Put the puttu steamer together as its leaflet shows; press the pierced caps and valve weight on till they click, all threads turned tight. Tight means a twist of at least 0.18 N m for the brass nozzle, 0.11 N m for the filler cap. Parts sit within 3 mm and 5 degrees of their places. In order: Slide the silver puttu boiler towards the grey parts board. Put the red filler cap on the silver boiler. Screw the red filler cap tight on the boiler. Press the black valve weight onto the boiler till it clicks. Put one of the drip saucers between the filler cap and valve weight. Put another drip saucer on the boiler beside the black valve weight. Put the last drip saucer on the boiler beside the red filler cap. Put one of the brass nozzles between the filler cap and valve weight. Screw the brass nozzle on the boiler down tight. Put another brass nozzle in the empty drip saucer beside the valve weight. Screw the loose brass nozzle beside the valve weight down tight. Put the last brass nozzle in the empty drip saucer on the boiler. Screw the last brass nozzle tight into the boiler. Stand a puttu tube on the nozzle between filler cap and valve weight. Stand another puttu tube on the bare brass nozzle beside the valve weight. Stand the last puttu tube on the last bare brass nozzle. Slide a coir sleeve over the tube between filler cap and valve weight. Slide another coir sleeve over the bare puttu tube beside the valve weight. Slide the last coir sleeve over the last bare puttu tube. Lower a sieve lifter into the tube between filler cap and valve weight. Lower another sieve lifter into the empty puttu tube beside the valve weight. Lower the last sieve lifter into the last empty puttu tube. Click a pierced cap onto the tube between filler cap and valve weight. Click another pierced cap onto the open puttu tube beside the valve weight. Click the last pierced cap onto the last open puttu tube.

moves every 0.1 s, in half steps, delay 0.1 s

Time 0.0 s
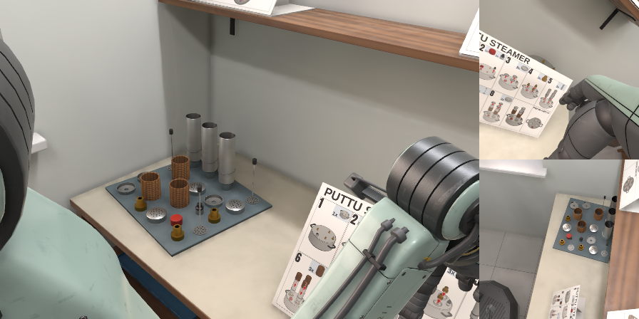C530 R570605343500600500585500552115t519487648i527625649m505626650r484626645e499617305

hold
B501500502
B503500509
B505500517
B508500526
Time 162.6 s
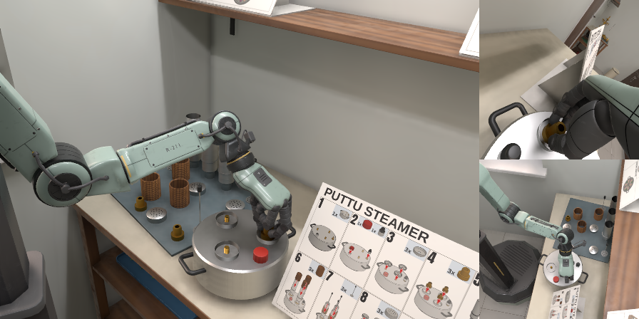C530 R523656445501600500579499438014t517539649i531571650m507572648r487551567e420606416

R499524502500578504500
R497522501500564504500
R496522500501534503500
hold
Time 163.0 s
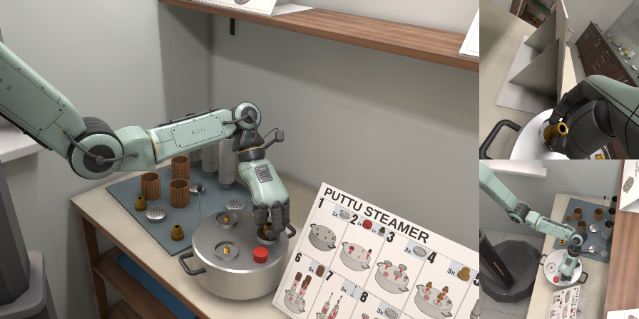C530 R524656445501600500540499408014t512539648i531570649m508574648r487552567e433597426

hold
R494512499t508515496i498495498m500494499
R494504499501500505500t503506499i499498499m500497500
R496502500501502503500t499500500i500499500m500501500
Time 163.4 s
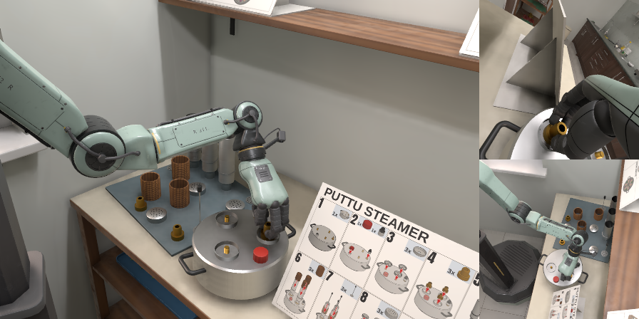C530 R523656445501600500540499408014t512539648i531571650m508574648r487552567e434596426

R496500500t499499500i500499500
R496488500t500499500i500501500m500501500
R497470498503502499500t500498500m500501500
R496450500t500497500i500502499m500503500
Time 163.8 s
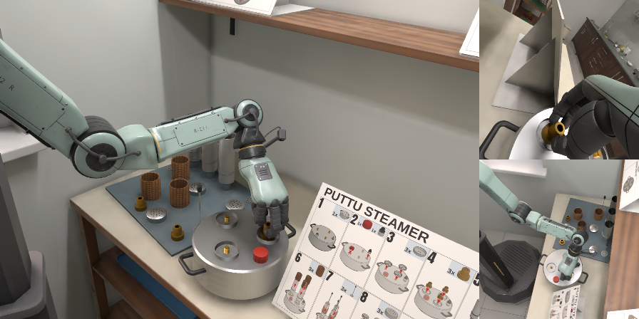C530 R523654445501600500539500408017t511538648i532573650m508576648r487552567e434596426

R485442505502498497500t502493500i500507499m500507500r500499503
R450460522501494494500t505492500i500510500m500509501r500498507
R410488536501490494500t506494500m500506501r500497509
R390508543502488497500t505497500r500498508
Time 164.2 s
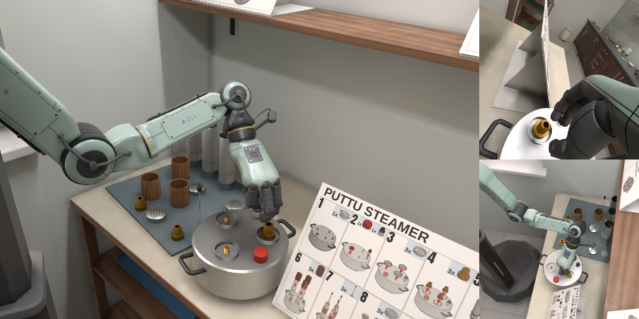C530 R515644448504600502541500409032t515531648i531581649m508583649r487550572e429599425

R386518546502486497500m500500501r500499505
R386522546502484497500t502500500m500499500r500500503
R389524545503484499500i499500500m500498500r500500502
R389524545503484499500
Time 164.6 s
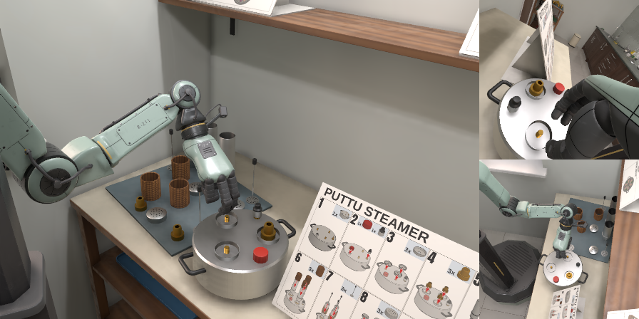C530 R491647458508600504551500414035t519529648i531583650m508584650r487548579e410608420

R389526545502486501500
R398540541501488503500
R417558536499490506500
R455574523493494512500
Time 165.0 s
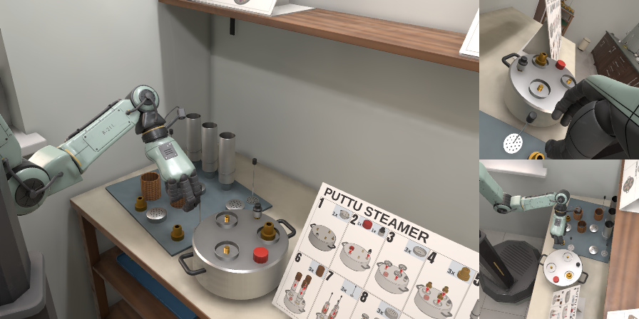C530 R468655467507600505559500420034t519529648i530583650m508583649r487548580e397612415

R488576509489498515500
R501548503
R501516498
hold
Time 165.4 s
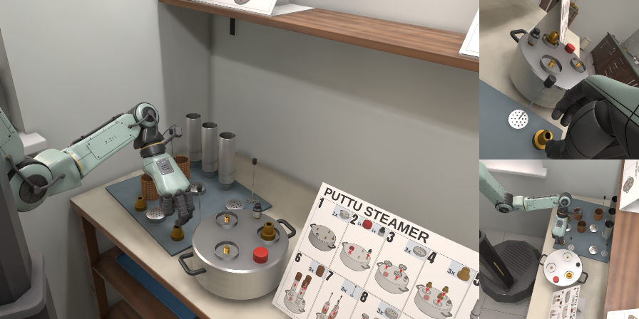C530 R464667469500600500561500421034t519529648i530583650m508583649r487548580e397612417

hold
hold
R501500503499500502500
R501516503
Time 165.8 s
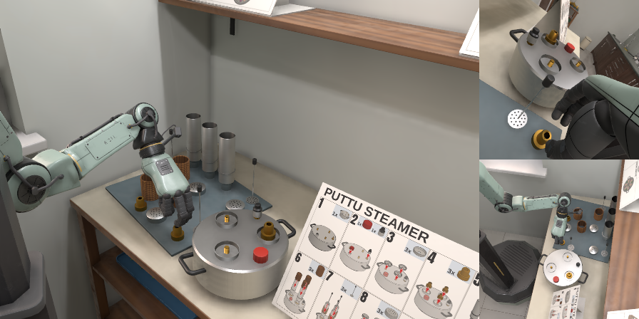C530 R464667469500600500561500421034t519529648i530583650m508583649r487548580e397612417

R500544500
R498554499
R498544499
R500526500
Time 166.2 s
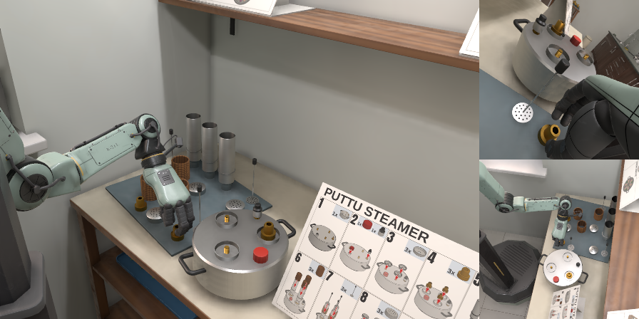C530 R464676469499600500561500421034t519529648i530583650m508583649r487548580e398612418

hold
hold
R500500500
hold
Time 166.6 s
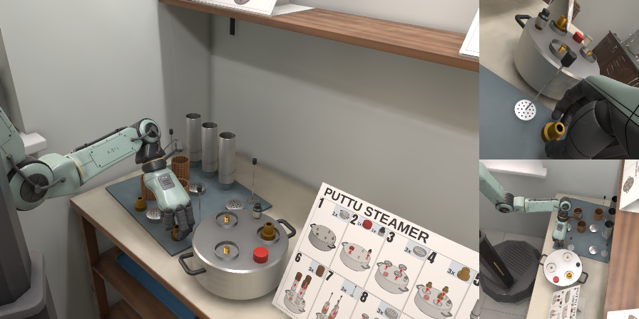C530 R464678469500600500561500421034t519529648i530583650m508583649r487548580e398611418

R500500500500498500500t501502500i500498500m500497500
Rt501505500i500494500m500494500
R500500500500498500500t500509500i500491500m500491500
R500500500500500500500t500510500i500490500m500491500
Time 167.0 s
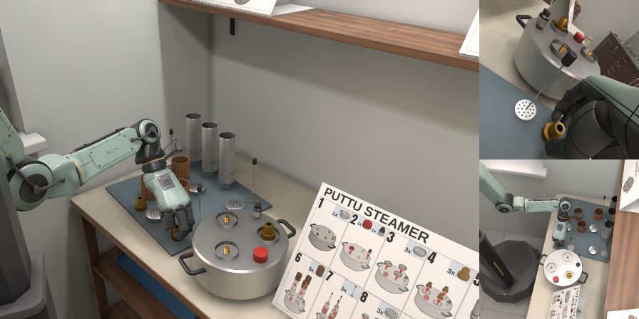C530 R464678469500600500562500421028t520532648i530579650m508579650r487548580e397612418

Ri500496500m500496500
Rt500498500i500501500m501500500
Rt501510496i499495498m500494497r500500498
Rt503524491i498487495m499487494r500500496
Rt503529489i498485495m499485493
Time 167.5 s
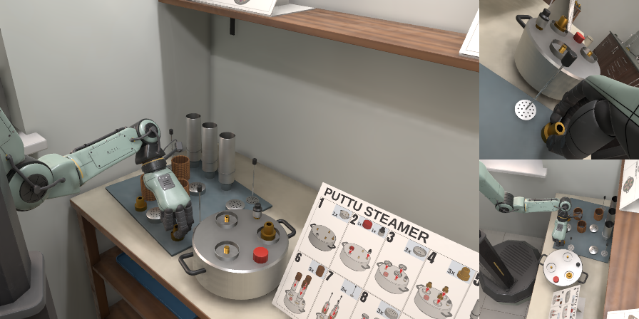C530 R464678469499600500561500421018t520537648i530574650m509574650r487548579e398612418

Rr500500496
R500490500i498486496m499486494r500500497
R500474500r500500497
R500452500501500498500i497486495r500501497
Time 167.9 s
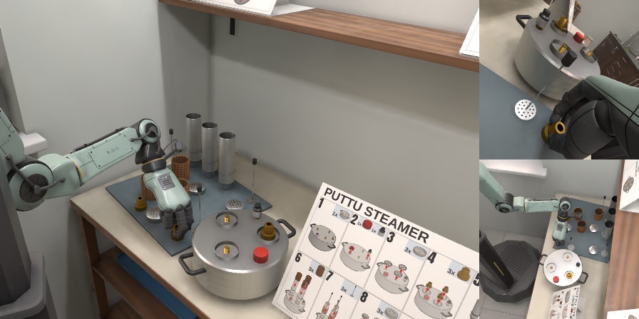C530 R464678469499600500561500421014t520540647i531572649m508573649r487548574e397612418

R498426499502500497500
R498418499501490498500t504530488i497485494m500484493r500501497
R501422498500472500500t504532487i498484494m500483492r500501497
R504436498500456500500
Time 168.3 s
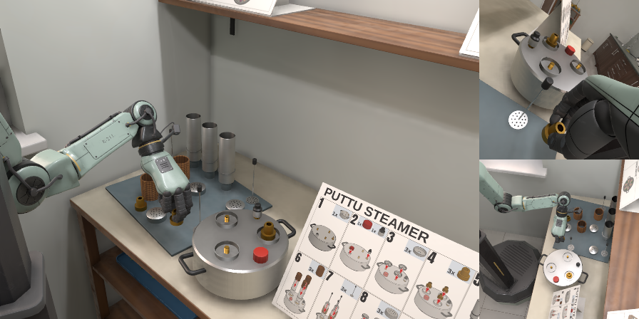C530 R464663469501600501564500423013t520540647i530572649m507573649r487549571e396612416

R508450498498444499500r500501498
R512460495498438499500
R512466495500436500500t503530488i496486494m499484492r500502499
R515472495501436498500t503529488
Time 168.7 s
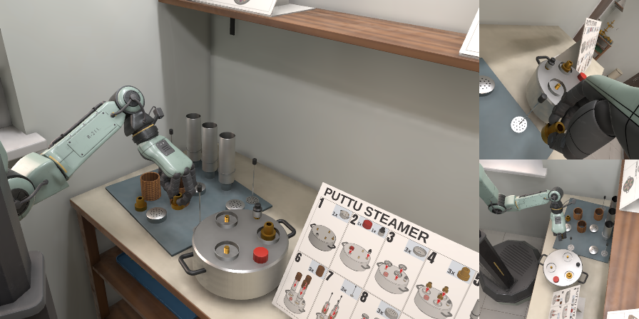C530 R465652469501600501586500449013t520540647i532571649m509573650r487550568e392614407

R520474493499436497500t503528489i496487495
R523478492499438497500
R523482492500440500500t504529488
R523486492500440500500
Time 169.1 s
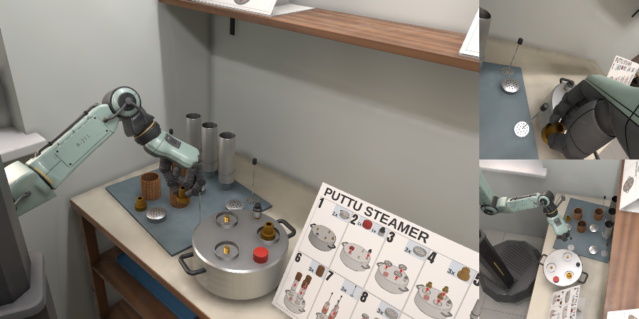C530 R470646467501600500600499502013t519540648i530571649m509573650r487552568e387615399

R525490493501442498500
R526492492500444500500
R526492492500442500500
R526494492500442500500
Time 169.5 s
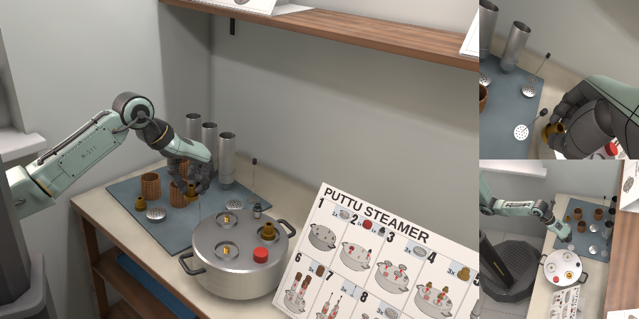C530 R475643466500600500589500546013t520540648i530572649m509573650r487552568e387615397

R526498492500442500500
R527500490500440500500
R528498491500440500500
R529498489499438502500
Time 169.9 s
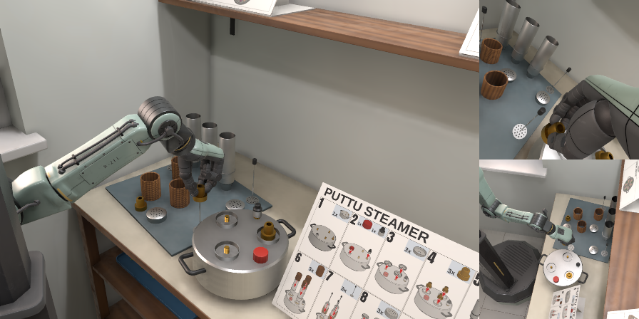C530 R481643464501600500559500581013t520540648i530572649m509573650r487552568e394615400

R529498489499436502500
R531498490501436503500
R531500490499438502500
R532502488500438500500
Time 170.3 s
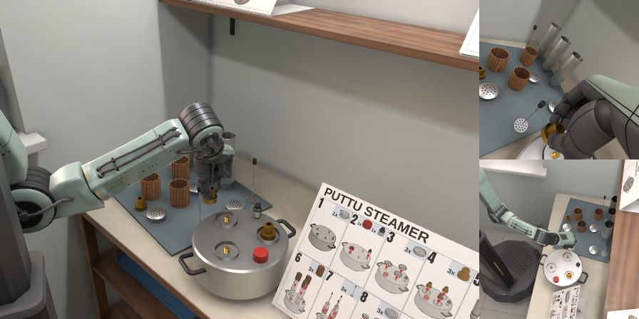C530 R487642462500600500514500599013t520540648i530572649m509573650r487552568e411611404

R535504488499436502500
R536508489499438502500
R530516492500442500500
R521524491500448500500
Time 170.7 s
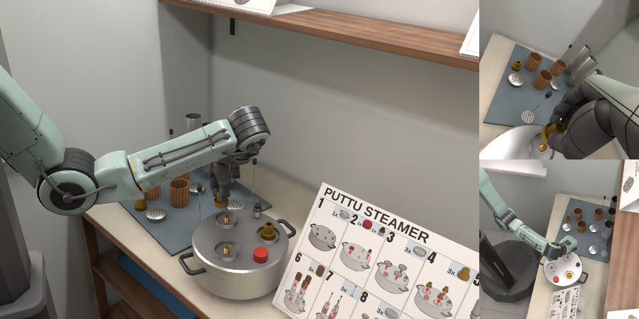C530 R495644459500600500466500594013t520540648i530572649m509573650r487552568e430603408

R510516494500468500500
hold
hold
hold
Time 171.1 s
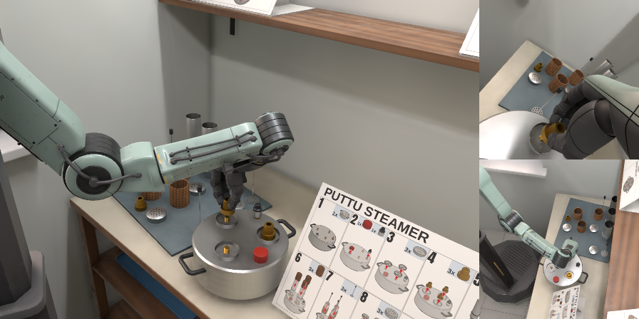C530 R498647458499600501444499583013t520540648i530572649m509573650r487552568e438598411

R498506499
R499510497503500499500
R499514497504500500500
R498514499502500501500
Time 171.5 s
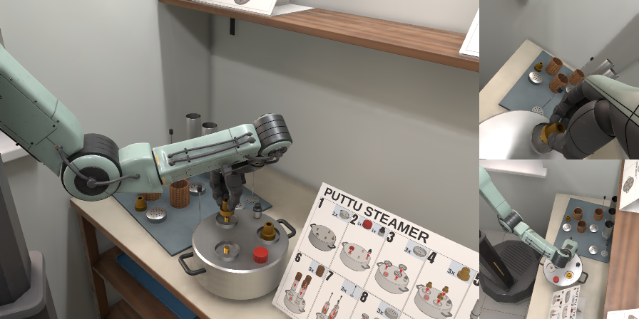C530 R498649458500600501444499583013t520540648i530572649m509573650r487552568e437598410

R498514499
R500514500
R500514500
R500512500500506500500
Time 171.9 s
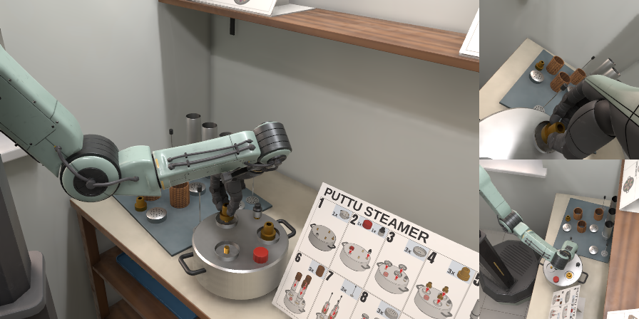C530 R498652458499600502444498583013t520540648i530572649m509573650r487552568e437598410

R498508499500538500500
R497504501501572498500
R497504501499586497500
R497504501498588499500
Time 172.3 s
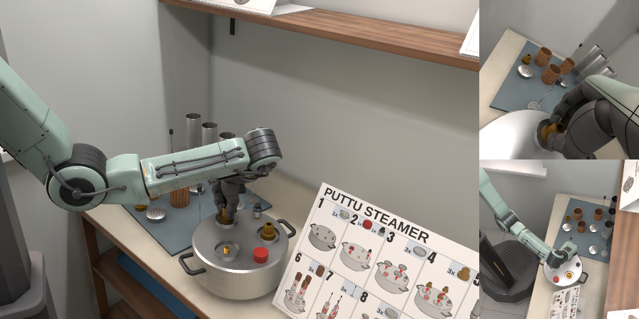C530 R498653458500600502469498595013t520540648i530572649m509573649r487552568e429603407

R497504501500584500500
R497504501501578498500
R497504501501572498500
R497504501500568500500
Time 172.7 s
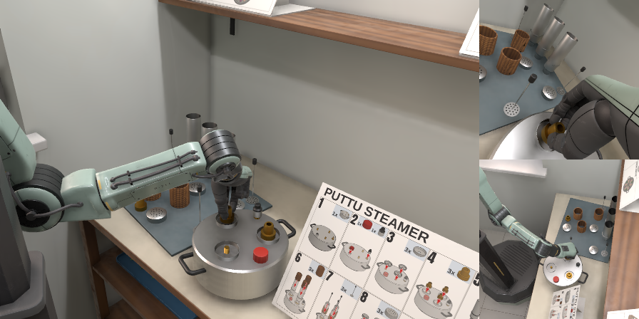C530 R498654458501600501524498597013t520540648i530572649m509573649r487552568e411611402

R497504501498564499500t503530488i498485494m498483492
R499504502498560499500
R499504502500558500500
R500502500501560498500
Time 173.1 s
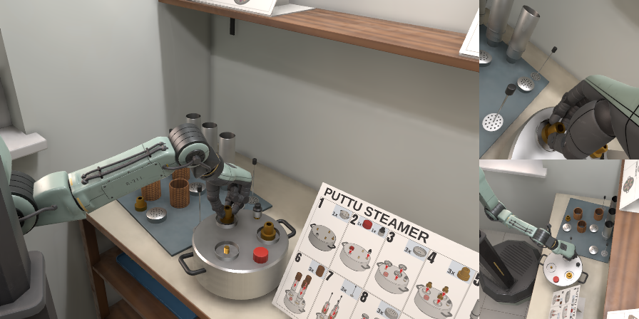C530 R497654458502600500572498569013t519540647i531571649m508573649r487552568e400614401

R500502500498560499500t505531487
R499502502498558499500
R500502500498560499500
R500502500498560499500
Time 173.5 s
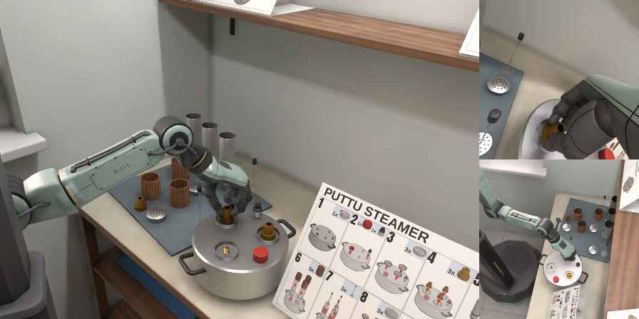C530 R497654458502600500595498530012t519540647i531571649m507572649r487552568e396614402

R500502500500562500500
R500502500500564500500
R502502501498568499500
R502502501497572501500
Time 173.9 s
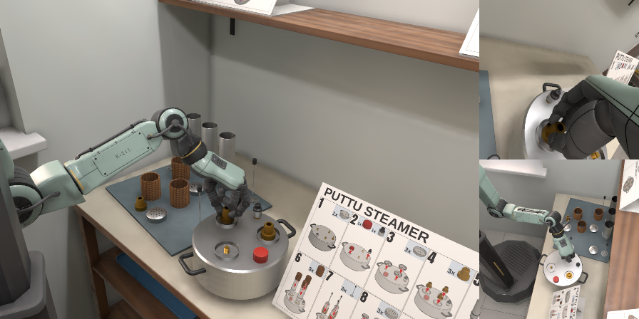C530 R497654458502600499598498483012t520541647i532571649m507572649r487552568e399613407

R502502501499576502500
R502502501500580500500
R500502500500578500500
R501500498499548502500
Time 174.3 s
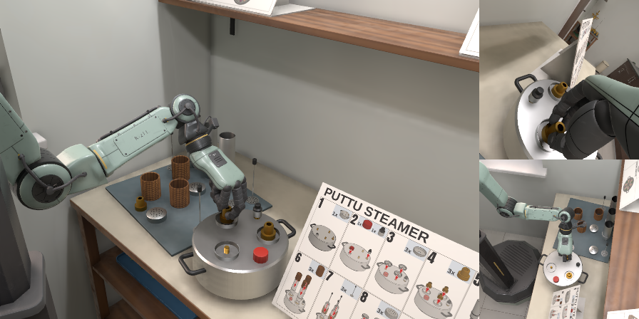C530 R497654459502600498572497431012t520541647i532571649m507572649r487552568e409609419

hold
hold
R498500499500500500500
hold
